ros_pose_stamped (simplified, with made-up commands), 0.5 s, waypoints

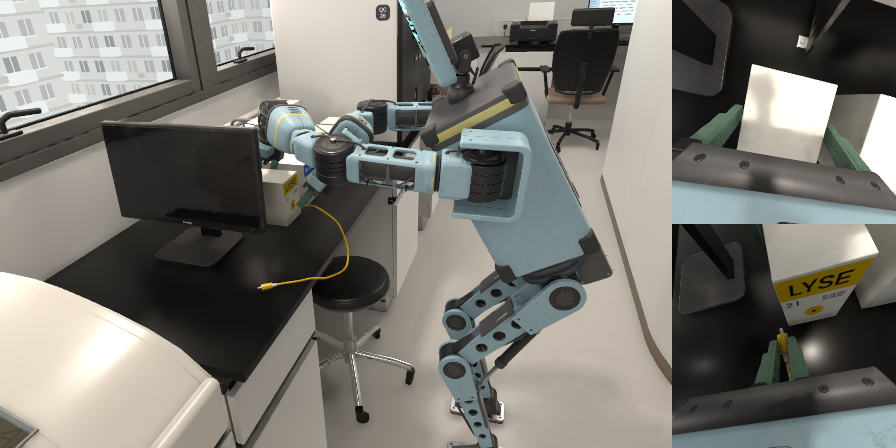R 547 102 942, 63 -4 -77, -9 -100 -2, 13. L 691 32 981, 29 -2 -96, -9 -100 0, 110. Base. Camera 97 1281 1504, 26 -85 -45, -96 -26 -6
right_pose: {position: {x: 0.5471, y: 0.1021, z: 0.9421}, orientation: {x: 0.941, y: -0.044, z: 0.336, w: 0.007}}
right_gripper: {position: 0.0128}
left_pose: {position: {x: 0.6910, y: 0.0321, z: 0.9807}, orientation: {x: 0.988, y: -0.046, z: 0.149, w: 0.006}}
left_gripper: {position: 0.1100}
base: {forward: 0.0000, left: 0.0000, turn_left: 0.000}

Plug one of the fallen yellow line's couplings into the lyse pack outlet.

right_pose: {position: {x: 0.5471, y: 0.1021, z: 0.9422}, orientation: {x: 0.941, y: -0.044, z: 0.336, w: 0.007}}
right_gripper: {position: 0.0004}
left_pose: {position: {x: 0.6901, y: 0.0320, z: 0.9619}, orientation: {x: 0.988, y: -0.046, z: 0.149, w: 0.006}}
base: {forward: 0.0000, left: -0.0001, turn_left: 0.000}
